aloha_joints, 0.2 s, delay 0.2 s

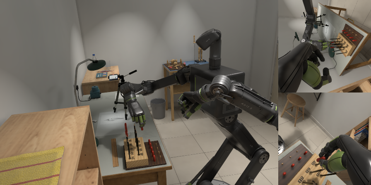R joints 68 30 -56 90 97 -84 -38, 463 -54 229, -7 1 -100, -6 100 1, 3, tips 15 37 124, 24 54 125, 6 56 125, -10 43 56, -22 42 51. L joints 40 85 -7 122 126 -71 -81, 374 263 401, 65 -18 -74, 28 96 2, 10, tips 18 -29 106, 18 -64 108, 7 -44 74, -10 -40 66, -21 -39 60. Torso joints 412. Base. Camera 788 1033 837, -27 -90 -34, -94 32 -8
[0.691, 1.476, -0.119, 2.135, 2.208, -1.235, -1.409, 0.10, 0.018, -0.029, 0.106, 0.018, -0.064, 0.108, 0.007, -0.044, 0.074, -0.010, -0.040, 0.066, -0.021, -0.039, 0.060, 1.184, 0.519, -0.984, 1.568, 1.692, -1.467, -0.660, 0.03, 0.015, 0.037, 0.124, 0.024, 0.054, 0.125, 0.006, 0.056, 0.125, -0.010, 0.043, 0.056, -0.022, 0.042, 0.051, 0.412, 0.000, 0.000, 0.000]

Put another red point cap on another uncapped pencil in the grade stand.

[0.691, 1.476, -0.118, 2.137, 2.208, -1.234, -1.407, 0.10, 0.018, -0.029, 0.106, 0.018, -0.064, 0.107, 0.006, -0.043, 0.074, -0.010, -0.040, 0.066, -0.021, -0.039, 0.060, 1.350, 0.257, -1.002, 1.094, 1.634, -1.498, -0.844, 0.00, 0.016, 0.051, 0.119, 0.022, 0.047, 0.122, 0.006, 0.047, 0.121, -0.011, 0.043, 0.056, -0.022, 0.042, 0.051, 0.412, 0.000, 0.000, 0.000]
